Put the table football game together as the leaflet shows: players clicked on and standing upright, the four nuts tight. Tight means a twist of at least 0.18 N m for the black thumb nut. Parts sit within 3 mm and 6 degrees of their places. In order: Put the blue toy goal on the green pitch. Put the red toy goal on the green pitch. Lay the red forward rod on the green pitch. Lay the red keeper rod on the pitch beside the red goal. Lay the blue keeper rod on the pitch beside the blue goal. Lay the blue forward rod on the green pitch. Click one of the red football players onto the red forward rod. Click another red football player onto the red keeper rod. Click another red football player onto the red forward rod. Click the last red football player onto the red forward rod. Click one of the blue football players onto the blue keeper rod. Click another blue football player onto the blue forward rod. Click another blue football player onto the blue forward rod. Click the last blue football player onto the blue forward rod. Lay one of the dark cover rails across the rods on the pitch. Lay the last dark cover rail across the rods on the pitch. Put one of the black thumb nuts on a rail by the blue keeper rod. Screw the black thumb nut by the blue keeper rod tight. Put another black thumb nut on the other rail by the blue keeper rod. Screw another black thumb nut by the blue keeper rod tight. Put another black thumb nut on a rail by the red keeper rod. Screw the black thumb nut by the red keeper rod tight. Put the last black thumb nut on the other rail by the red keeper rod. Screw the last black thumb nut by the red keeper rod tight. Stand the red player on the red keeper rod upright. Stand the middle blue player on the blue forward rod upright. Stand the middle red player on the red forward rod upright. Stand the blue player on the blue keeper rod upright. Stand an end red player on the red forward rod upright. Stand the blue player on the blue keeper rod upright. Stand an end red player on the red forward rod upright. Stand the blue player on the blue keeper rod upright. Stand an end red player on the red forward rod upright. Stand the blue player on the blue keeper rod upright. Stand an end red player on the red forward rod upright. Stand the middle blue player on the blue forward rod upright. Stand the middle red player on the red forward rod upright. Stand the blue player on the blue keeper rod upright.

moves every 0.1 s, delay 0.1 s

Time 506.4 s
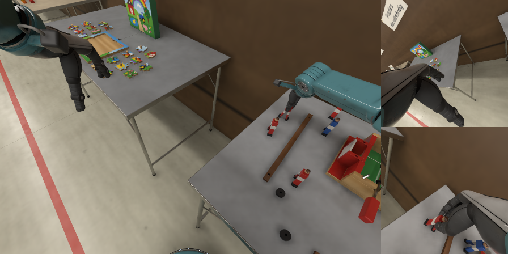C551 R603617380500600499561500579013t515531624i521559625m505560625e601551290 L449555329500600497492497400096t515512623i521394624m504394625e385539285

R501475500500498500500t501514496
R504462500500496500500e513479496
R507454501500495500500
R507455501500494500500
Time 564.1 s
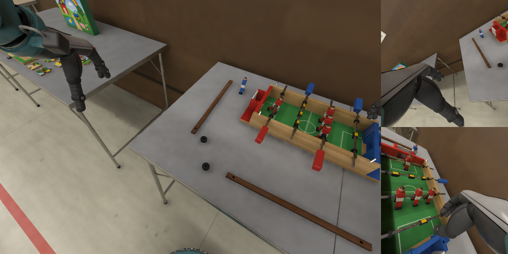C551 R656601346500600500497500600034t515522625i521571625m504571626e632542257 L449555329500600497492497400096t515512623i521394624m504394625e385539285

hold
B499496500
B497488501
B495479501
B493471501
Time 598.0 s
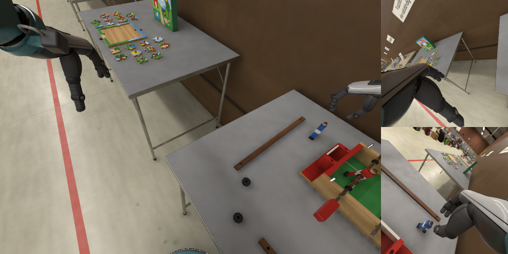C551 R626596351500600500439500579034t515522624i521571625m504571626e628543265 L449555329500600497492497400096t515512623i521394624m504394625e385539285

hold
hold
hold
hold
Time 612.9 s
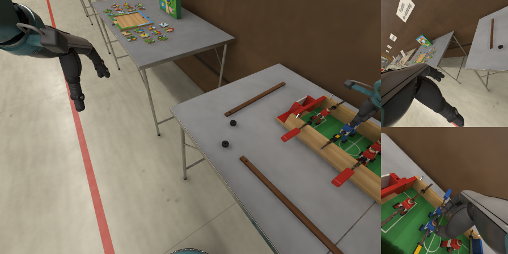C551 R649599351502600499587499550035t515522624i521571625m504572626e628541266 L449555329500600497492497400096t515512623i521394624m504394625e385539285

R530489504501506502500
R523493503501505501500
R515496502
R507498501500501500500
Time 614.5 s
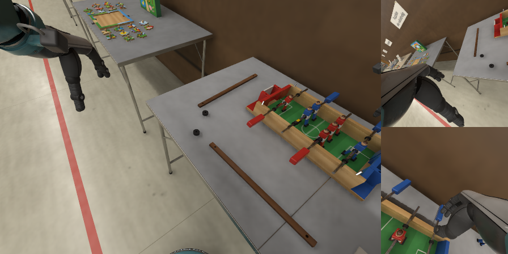C551 R659595353500600500590500544034t515522624i521571625m504571625e622540272 L449555329500600497492497400096t515512623i521394624m504394625e381539286

B468443479
B467442479
B468442479
B469444480
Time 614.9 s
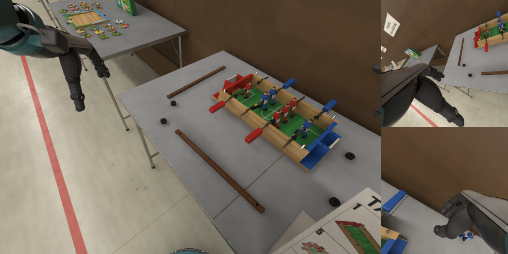C551 R659596353500600500590500544034t515522624i521571625m504571625e622540272 L449555329500600497492497400096t515512623i521394624m504394625e381539286

B471447481
B473452482
B476457484
B480463487
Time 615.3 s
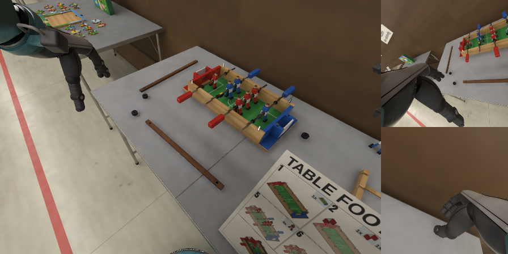C551 R659596353500600500590500544034t515522624i521571625m504571625e623540271 L449555329500600497492497400096t515512623i521394624m504394625e382539286

B484471490
B488479492
B493487495
hold
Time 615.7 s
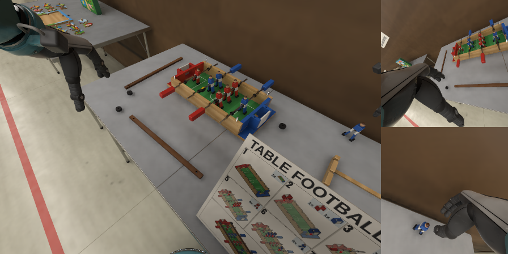C551 R659596353500600500590500544034t515522624i521571625m504571625e625540269 L449554329499600497492497400096t515512623i521394624m504394625e384539285

hold
hold
hold
hold
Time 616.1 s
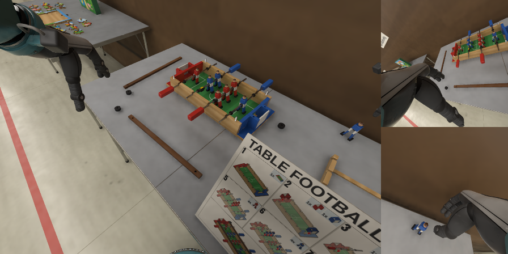C551 R659595353500600500590500544034t515522624i521571625m504571625e626540269 L449555329500600497492497400096t515512623i521394624m504394625e385539285

hold
hold
hold
hold
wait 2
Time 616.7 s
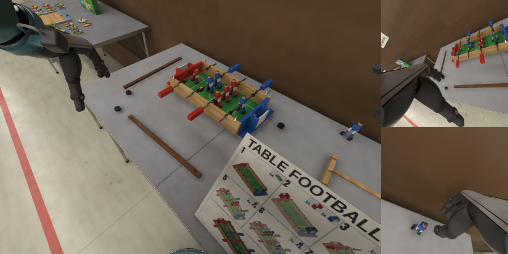C551 R659596353500600500590500544034t515522624i521571625m504571625e626540269 L449555329500600497492497400096t515512623i521394624m504394625e385539285

R498514503
R495528505500499500500
R494539506
R495542505500499499500
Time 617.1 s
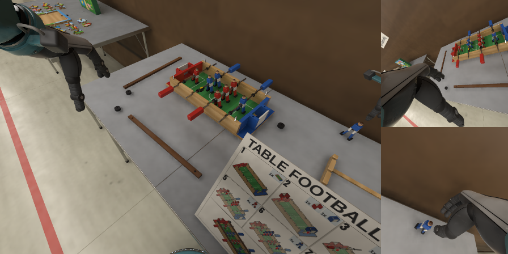C551 R657605354500600500589500545034t515522624i521571625m504571625e623544272 L449555329500600497492497400096t515512623i521394624m504394625e385539285

R497536503
R499525501
R500513500
hold
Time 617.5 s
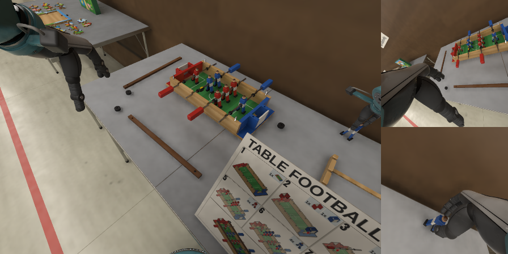C551 R657617355500600500589500545034t515522624i521571625m504571625e620550274 L449555329500600497492497400096t515512623i521394624m504394625e385539285

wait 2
Rt500505500i500495500m500495500
hold
Ri500495500m500494500
Rt500504500i500495500m500494500
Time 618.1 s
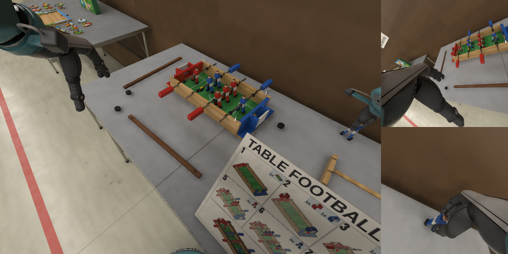C551 R657617355501600500589500545026t515526624i521567625m504567626e620550274 L449555329500600497492497400096t515512623i521394624m504394625e385539285

Ri500495500m500494500
Rt500504500i500495500m500494500
Rt500504500i500495500m500494500
Rt500499500i500495500m500499499
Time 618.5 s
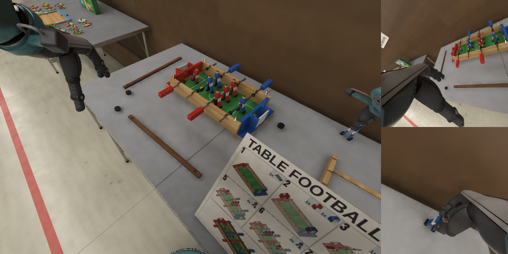C551 R657617355501600500589500545016t515529624i521561626m504560626e620550274 L449555329500600497492497400096t515512623i521394624m504394625e385539285

Rt500501500i500499500m500498499
Rt501508498i500496498m500497498
Rt501515496i500493497m500495498
Rt502518495i500491497m500494498
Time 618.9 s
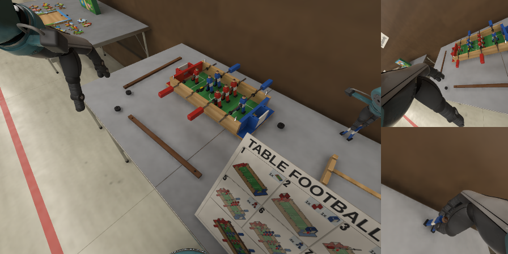C551 R657617355501600500589500545014t515530624i521559625m504558625e620550274 L449555329500600497492497400096t515512623i521394624m504394625e385539285

R499494501t501516495
R498484501
R493471503500499500500i499490496
R485461506m500493497e506481497
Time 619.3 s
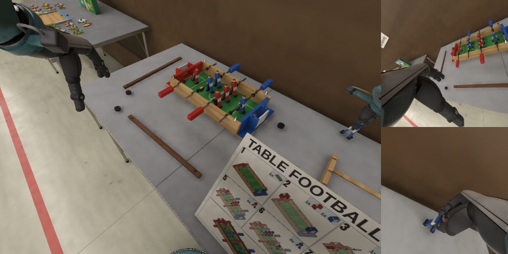C551 R656613355501600500589500545013t515531624i521559626m504559626e622547273 L449555329500600497492497400096t515512623i521394624m504394625e385539285

R478455508500499501500e504478499
R475454509500499501500
R476457509
R478463508500499500500
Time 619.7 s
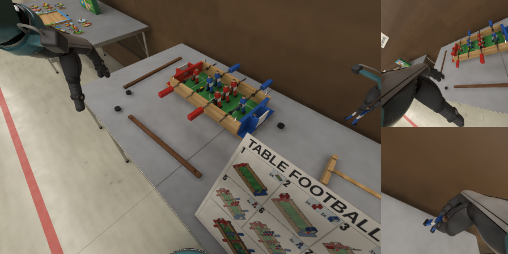C551 R646592359500600500588500547013t515531624i521559625m504558626e622539274 L449555329500600497492497400096t515512623i521394624m504394625e385539285

R482471507
R487479505499499500500
R492486503
R496494501
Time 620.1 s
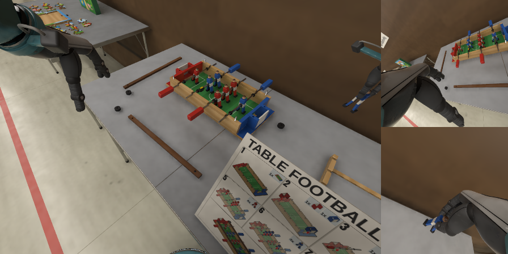C551 R640583361500600500588500548013t515531624i521559625m504558626e621536276 L449555329500600497492497400096t515512623i521394624m504394625e385539285

hold
hold
hold
B501503501
B504511505
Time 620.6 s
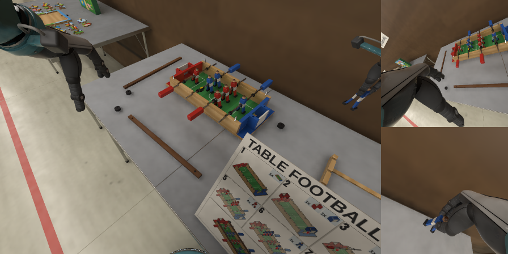C551 R639582361500600500588500548013t515531624i521559625m504558626e620535276 L449555329500600497492497400096t515512623i521394624m504394625e384539285

B508523511
B511535517
B514544522
B516551526
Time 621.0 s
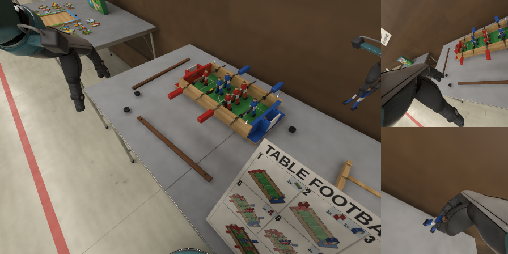C551 R639582361500600500588500548013t515531624i521559625m504558626e617535278 L449555329499600497492497400096t515512623i521394624m504394625e381539285

B517556528
B518559529
B518559529
B517556528
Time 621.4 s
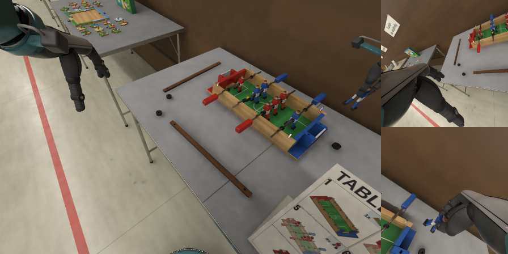C551 R640582361500600500588500548013t515531624i521559625m504558626e617535278 L449555329500600497492497400096t515512623i521394624m504394625e381539285

B515551525
B513543522
B511534517
B508523512
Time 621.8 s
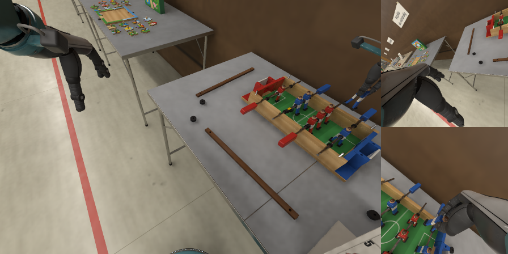C551 R640582361500600500588500548013t515531624i521559625m504558626e622535276 L449555329500600497492497400096t515512623i521394624m504394625e385539285

B504511506
hold
hold
R501500500
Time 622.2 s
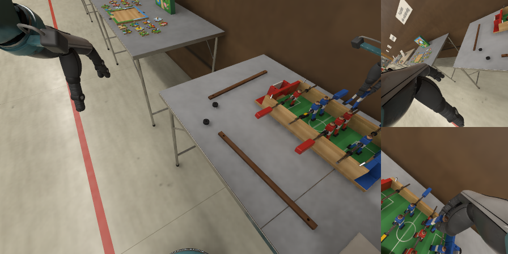C551 R640582361500600500588500548013t515531624i521559625m504558626e621535276 L449555329500600497492497400096t515512623i521394624m504394625e385539285

hold
hold
hold
R499501500
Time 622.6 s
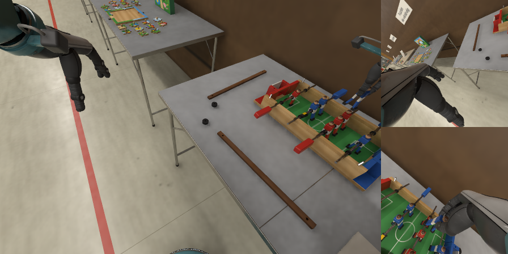C551 R640582361500600500588500548013t515531624i521559625m504558626e621535276 L449555329500600497492497400096t515512623i521394624m504394625e385539285

R490506504
R479513508500499500500
R468521512500498500500
R461526514500498500500
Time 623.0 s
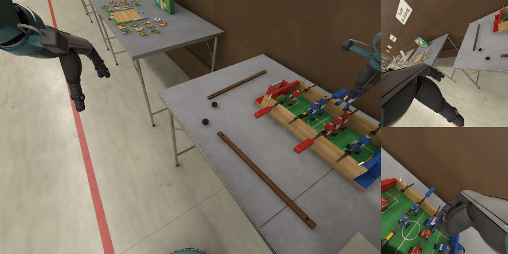C551 R632587364500600500587500549013t515531624i521559625m504558626e618538279 L449555329500600497492497400096t515512623i521394624m504394625e385539285

R460526514500498500500
R465522513
R473517510500499500500
R481512507
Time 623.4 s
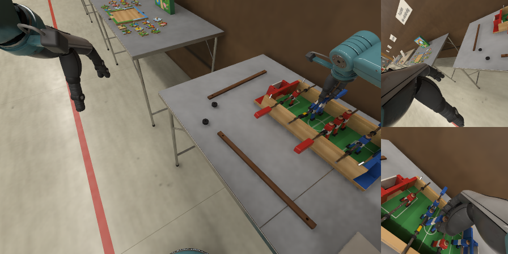C551 R616597370500600500586500551013t515531624i521559625m504558626e611543285 L449555329500600497492497400096t515512623i521394624m504394625e385539285

R490507503500499500500t500516495
hold
hold
R500500500
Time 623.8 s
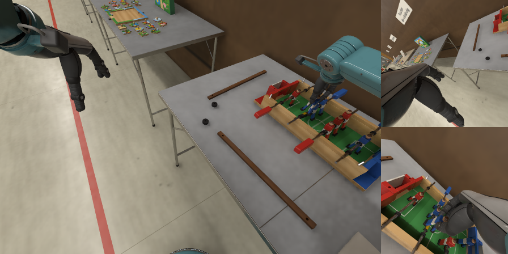C551 R614598370500600500586500552013t515531624i521559625m504558626e610544286 L449555329500600497492497400096t515512623i521394624m504394625e385539285

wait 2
R500503501499498500500
R500506502498497499500
R500512502e496501503
R500516500499499500500
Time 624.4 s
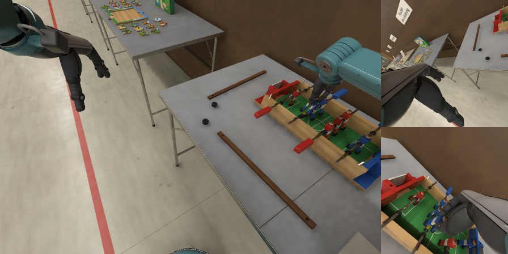C551 R614602371501600498584500554013t515531624i521559625m504558626e609544287 L449555329500600497492497400096t515512623i521394624m504394625e385539285

R500515500
R500513500
R500510500
R500507500
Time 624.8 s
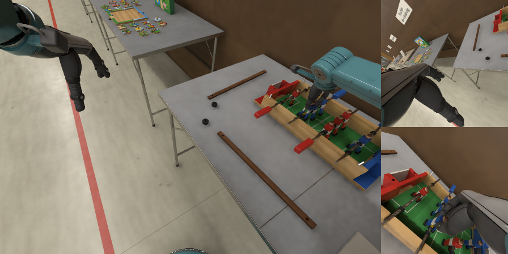C551 R614607371501600497584501554013t515531624i521559625m504558626e608546287 L449555329500600497492497400096t515512623i521394624m504394625e385539285

R501504500
R501503501
R502502501
hold
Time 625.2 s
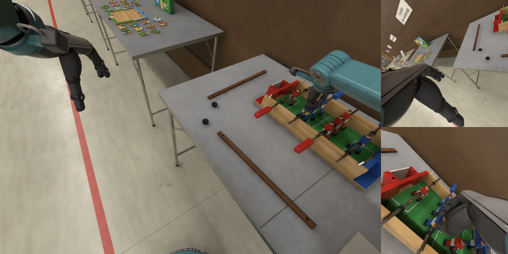C551 R615608371501600497584501554013t515531624i521559625m504558626e607547287 L449555329500600497492497400096t515512623i521394624m504394625e385539285

hold
R501501500
R500501500
R499501499
